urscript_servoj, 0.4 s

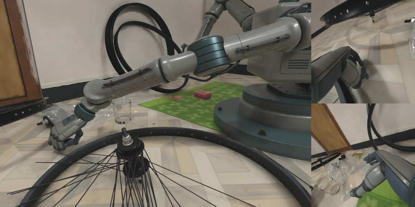R joints 151 38 -8 130 -51 47 44, 541 -211 177, 46 74 -49, 84 -54 -1, 93, tips 15 -10 122, 21 103 119, 4 105 123, -13 105 119, -28 102 98. L joints 78 23 74 33 54 46 -116, 778 305 8, 17 -13 -98, -76 -65 -4, 0, tips 18 -38 104, 20 -56 103, 7 -34 80, -8 -30 73, -17 -31 64. Torso joints 13. Camera 388 819 344, 16 -94 -31, -99 -16 -2
servoj([2.6281, 0.6691, -0.1426, 2.2617, -0.8815, 0.8123, 0.7605]) # right
rq_move(0) # right
set_thumb([0.015, -0.010, 0.122]) # right
set_index([0.021, 0.103, 0.119]) # right
set_middle([0.004, 0.105, 0.123]) # right
set_ring([-0.013, 0.105, 0.119]) # right
set_little([-0.028, 0.102, 0.098]) # right
servoj([1.3618, 0.4011, 1.2831, 0.5720, 0.9397, 0.8046, -2.0271]) # left
rq_move(255) # left
set_thumb([0.018, -0.038, 0.104]) # left
set_index([0.020, -0.056, 0.103]) # left
set_middle([0.007, -0.034, 0.080]) # left
set_ring([-0.008, -0.030, 0.073]) # left
set_little([-0.017, -0.031, 0.064]) # left
set_torso([0.013])

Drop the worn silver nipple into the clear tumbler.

servoj([1.3635, 0.3937, 1.2794, 0.5644, 0.9419, 0.8149, -2.0386]) # left
rq_move(249) # left
set_thumb([0.017, -0.033, 0.103]) # left
set_index([0.018, -0.063, 0.105]) # left
set_middle([0.006, -0.036, 0.085]) # left
set_ring([-0.008, -0.032, 0.077]) # left
set_little([-0.017, -0.031, 0.068]) # left
